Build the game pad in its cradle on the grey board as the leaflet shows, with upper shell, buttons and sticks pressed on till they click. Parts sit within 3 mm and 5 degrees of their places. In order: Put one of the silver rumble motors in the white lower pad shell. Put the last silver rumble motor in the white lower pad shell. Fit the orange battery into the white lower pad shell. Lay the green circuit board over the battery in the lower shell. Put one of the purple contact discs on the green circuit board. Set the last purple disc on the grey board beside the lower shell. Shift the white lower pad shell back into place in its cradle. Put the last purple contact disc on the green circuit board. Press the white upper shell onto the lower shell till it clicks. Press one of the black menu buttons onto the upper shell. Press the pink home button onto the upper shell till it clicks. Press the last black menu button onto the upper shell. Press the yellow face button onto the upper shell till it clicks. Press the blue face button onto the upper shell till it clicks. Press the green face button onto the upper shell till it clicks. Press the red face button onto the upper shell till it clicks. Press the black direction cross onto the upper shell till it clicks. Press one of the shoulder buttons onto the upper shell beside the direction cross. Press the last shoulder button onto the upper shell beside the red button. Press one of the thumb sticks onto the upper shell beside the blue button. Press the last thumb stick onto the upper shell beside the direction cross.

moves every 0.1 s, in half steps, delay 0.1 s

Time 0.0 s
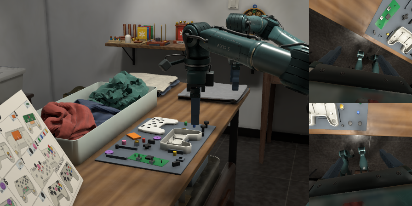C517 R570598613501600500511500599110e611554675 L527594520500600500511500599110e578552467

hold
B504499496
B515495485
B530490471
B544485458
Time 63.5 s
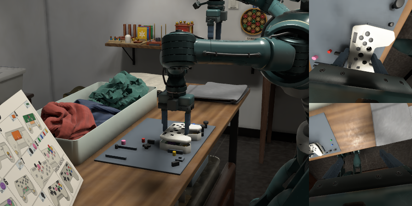C517 R560569676501600500537500593110e624533712 L516630584499600499593501463065e515549514

L500530500e498508508
L500542500
L500544500
L500540500
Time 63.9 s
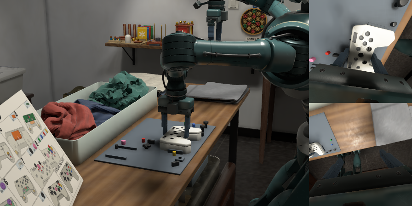C517 R561569676500600500537500593110e624533711 L516632584499600499593501463065e515550515

L500524498
L500508498
L500506500
hold
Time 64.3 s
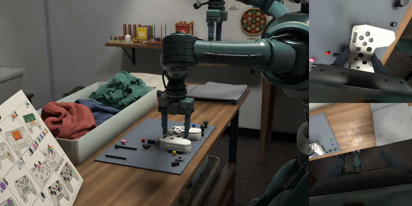C517 R560569676501600500537500593110e624533711 L516632584498600500593501463065e515550515

L500506500
hold
L500506500498500500510
L500506500498500500508
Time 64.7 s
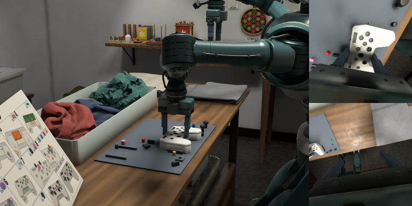C517 R560569676501600500537500593110e624533711 L516632584498600500593501463065e515550515

hold
hold
L502496500
L500480500
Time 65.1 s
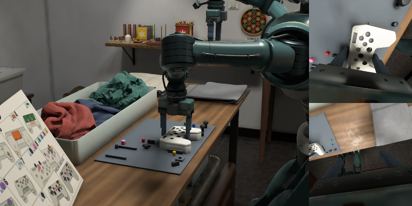C517 R560569676501600500537500593110e624533711 L516633584498600499593501463073e515550515

L496464498
L480468494
L460484490500500500460
L432496485502498500460
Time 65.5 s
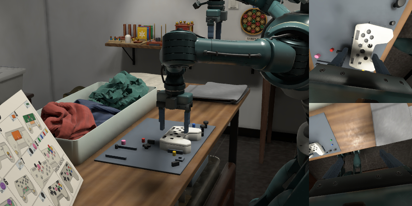C517 R560569676501600500537500593110e624533711 L514627583498600499593501463073e516548514

L414500479502500500460
L406502475500500500460e502504492
L404502475500500500460e500506498
L402504475e498508504
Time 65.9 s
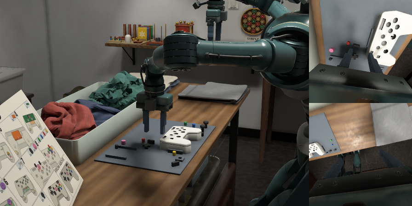C517 R560569676501600500537500593110e624533711 L496627579499600499593501464041e516549511

L402508475e496514510
L404514475500500500500e494518518
L408516477e492520526
L426514483e494516524
